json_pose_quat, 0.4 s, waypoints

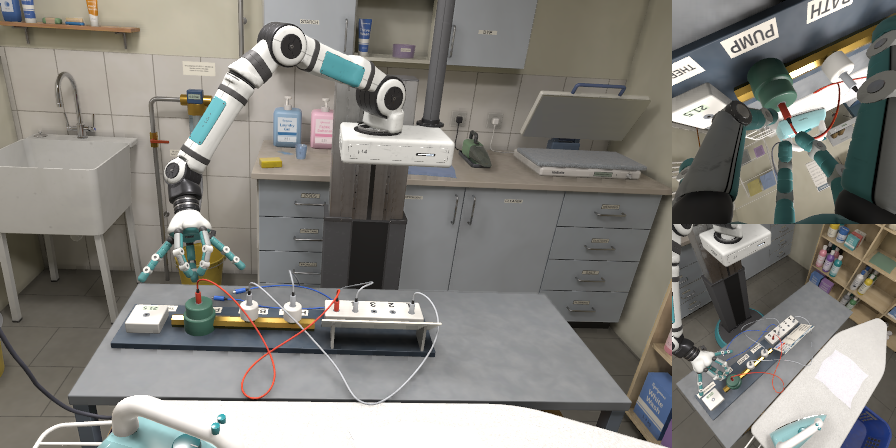R 542 -451 135, 67 23 -71, 67 23 71, 32, tips 0 -25 146, 113 -36 129, 11 21 146, -12 20 146, -113 -36 129. Base. Camera 1527 -186 706, -91 5 -40, 3 100 6
{"arm": {"position": [0.542, -0.451, 0.135], "rotation": [0.223, 0.535, 0.753, 0.311], "gripper": 0.032, "thumb": [0.000, -0.025, 0.146], "index": [0.113, -0.036, 0.129], "middle": [0.011, 0.021, 0.146], "ring": [-0.012, 0.020, 0.146], "little": [-0.113, -0.036, 0.129]}, "base": [0.000, 0.000, 0.000]}

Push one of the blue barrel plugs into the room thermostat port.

{"arm": {"position": [0.532, -0.451, 0.139], "rotation": [0.220, 0.536, 0.752, 0.314], "gripper": 0.029, "thumb": [0.000, -0.022, 0.146], "index": [0.112, -0.037, 0.130], "middle": [0.014, 0.019, 0.146], "ring": [-0.013, 0.019, 0.146], "little": [-0.113, -0.037, 0.130]}}
